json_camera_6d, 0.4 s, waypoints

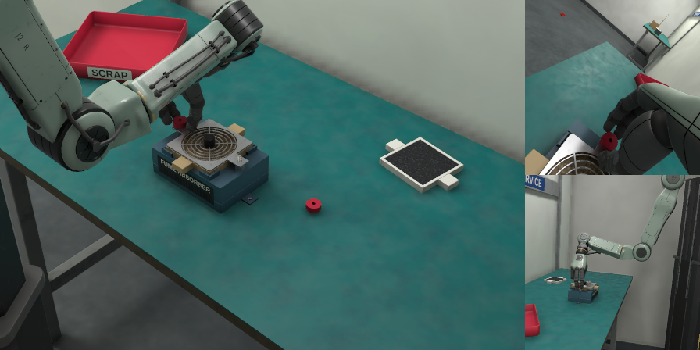R -154 -107 1543, -1 78 63, -79 -39 47, 30, tips 19 31 149, 31 81 150, 8 80 150, -13 51 70. Base. Camera 992, 1 -78 -63
{"arm": {"position": [-0.154, -0.107, 1.543], "rotation": [-0.616, 0.488, -0.618, -0.787, -0.394, 0.474], "gripper": 0.030, "thumb": [0.019, 0.031, 0.149], "index": [0.031, 0.081, 0.150], "middle": [0.008, 0.080, 0.150], "ring": [-0.013, 0.051, 0.070]}, "base": [0.000, 0.000, 0.000]}

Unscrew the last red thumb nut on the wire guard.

{"arm": {"position": [-0.156, -0.107, 1.543], "rotation": [-0.970, 0.143, -0.195, -0.241, -0.616, 0.750], "gripper": 0.032, "thumb": [0.019, 0.030, 0.149], "index": [0.030, 0.082, 0.150], "middle": [0.008, 0.082, 0.150], "ring": [-0.013, 0.049, 0.078]}, "base": [0.000, 0.000, 0.000]}
